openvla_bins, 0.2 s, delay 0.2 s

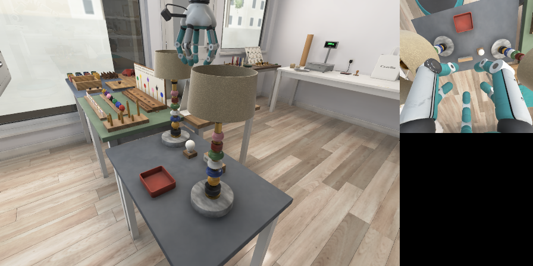R -8 -234 603, -4 88 47, 48 -39 79, 61, tips 0 -38 146, 36 -12 147, 23 31 147, -23 31 147, -37 -12 147. Base. Camera 528, 4 -88 -48

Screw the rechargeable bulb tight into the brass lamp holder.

123 158 160 128 110 117 99 128 128 128 128 128 128 128 128 128 128 128 128 128 128 128 128 128 128
